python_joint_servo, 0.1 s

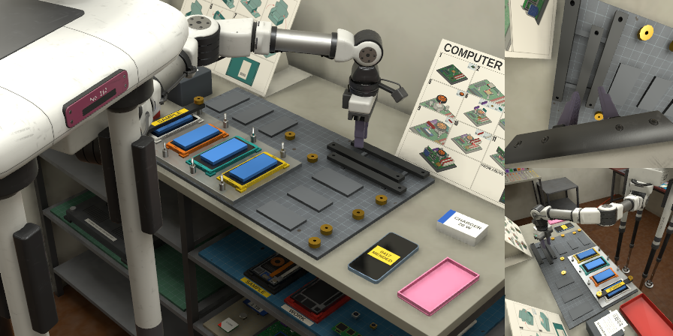R joints -10 97 97 76 81 85 13, 783 -279 941, 0 0 -100, -98 -21 0, 33. Torso joints 671. Base. Camera -774 -891 1929, 73 42 -54, 49 -87 -2
arm.servo_j([-0.181, 1.696, 1.697, 1.324, 1.416, 1.486, 0.227])
arm.gripper.move(0.033)
torso.move(0.671)
base.move(0.000, 0.000, 0.000)

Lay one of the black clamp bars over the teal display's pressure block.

arm.servo_j([-0.058, 1.674, 1.696, 1.129, 1.425, 1.500, 0.469])
